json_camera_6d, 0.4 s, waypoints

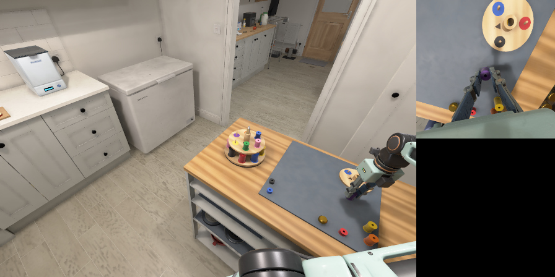R 582 218 729, 1 71 71, 100 3 -5, 24. Base. Camera 1582, 0 -76 -65
{"arm": {"position": [0.582, 0.218, 0.729], "rotation": [0.061, -0.708, 0.704, 0.998, 0.033, -0.053], "gripper": 0.024}, "base": [0.000, 0.000, 0.000]}

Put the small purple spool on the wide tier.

{"arm": {"position": [0.486, 0.118, 0.772], "rotation": [0.060, -0.710, 0.702, 0.998, 0.033, -0.052], "gripper": 0.021}, "base": [0.000, 0.000, 0.000]}
